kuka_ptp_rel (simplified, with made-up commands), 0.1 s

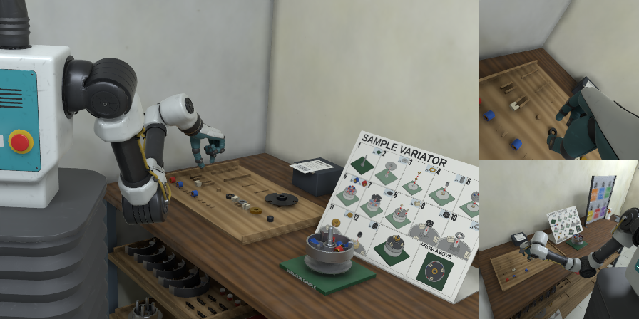R joints 20 9 103 -19 -85 35, 520 -359 121, 11 -10 -99, 76 -64 15, 14, tips 15 26 124, 15 68 125, 7 43 74, -10 40 66, -21 39 60. Torso joints 398. Base. Camera -1336 -444 761, 95 0 -32, 1 -100 4

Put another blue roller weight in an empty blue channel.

PTP_REL {A1 0.28, A2 -2.89, A3 -1.93, A4 -5.26, A5 0.73, A6 2.98}
GRIP(14.5)
